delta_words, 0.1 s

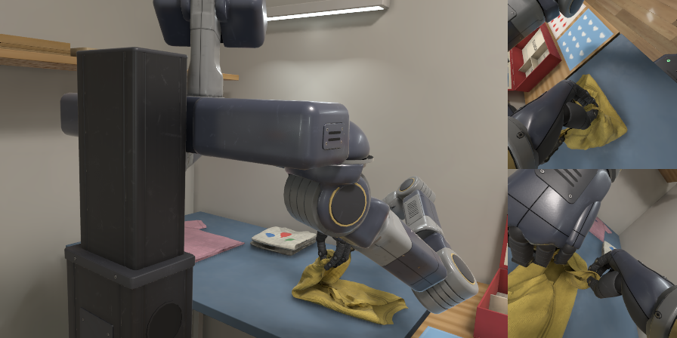R 263 382 1091, -18 98 13, -77 -22 60, 0, tips 17 49 120, 24 60 125, 4 58 124, -12 54 121, -28 55 109. L 185 374 991, -23 96 17, -76 -29 59, 0, tips 16 -47 121, 20 -60 126, 4 -57 125, -12 -51 122, -28 -52 110. Base. Camera 484, 1 16 99, 100 -4 0

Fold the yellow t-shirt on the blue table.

R right 17 down 7 near 14 tipaway 1 tipleft 1t502521488i496481492m500492496r500501500l500500500 L right 20 down 8 near 15 tipaway 1 tipleft 2 open 1t503475486i499523490m501510495r500500500l500500500 B500500500
